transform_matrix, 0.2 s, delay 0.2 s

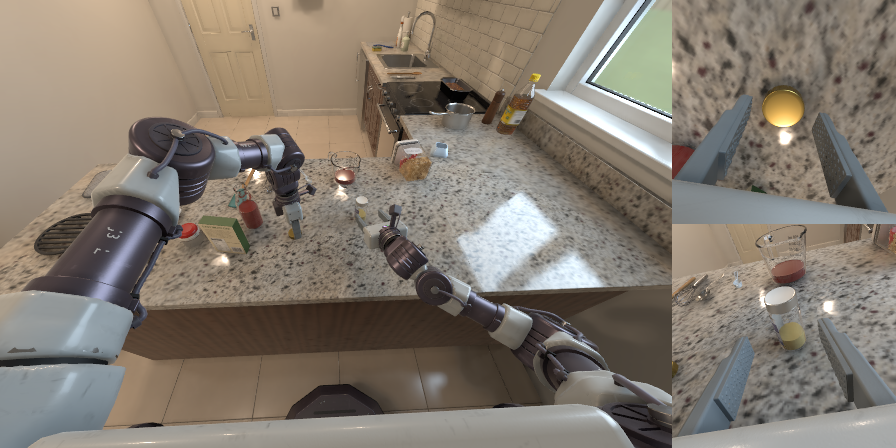R 621 -129 83, 92 23 -31, 24 -97 0, 66. L 621 113 30, 0 0 -100, -93 -36 0, 62. Camera 135 -4 598, 66 -3 -75, -4 -100 0
right matrix: 0.300 0.239 0.923 0.621 0.075 -0.971 0.227 -0.129 0.951 0.001 -0.309 0.083; gripper: 0.066
left matrix: 0.365 -0.931 0.001 0.621 -0.931 -0.365 0.000 0.113 0.000 -0.001 -1.000 0.030; gripper: 0.062

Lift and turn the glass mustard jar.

right matrix: 0.300 0.239 0.924 0.621 0.075 -0.971 0.227 -0.129 0.951 0.001 -0.309 0.084
left matrix: 0.247 -0.967 0.061 0.619 -0.968 -0.249 -0.026 0.081 0.040 -0.053 -0.998 0.109; gripper: 0.065
